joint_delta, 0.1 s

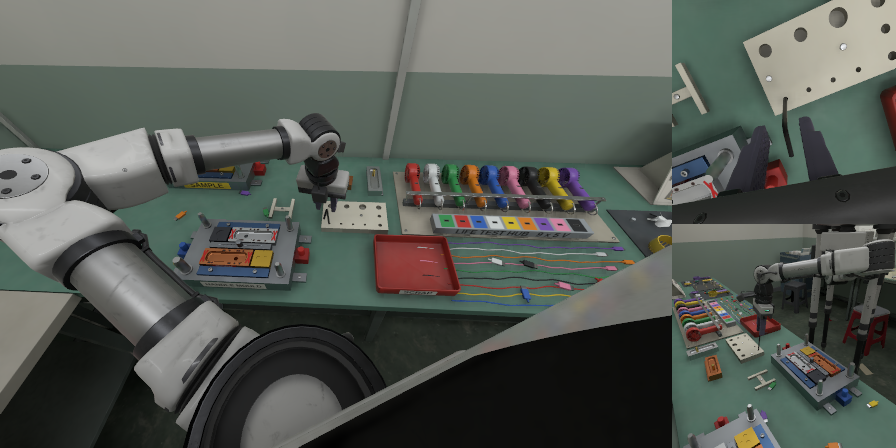R joints -41 108 92 122 82 72 -47, 649 -167 116, 13 -9 -99, -56 -83 0, 30. Torso joints 607. Base. Head -22 52. Camera 239 -28 591, 57 -23 -79, -38 -93 0

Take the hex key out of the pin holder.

R510480531497530481500490 B500500500
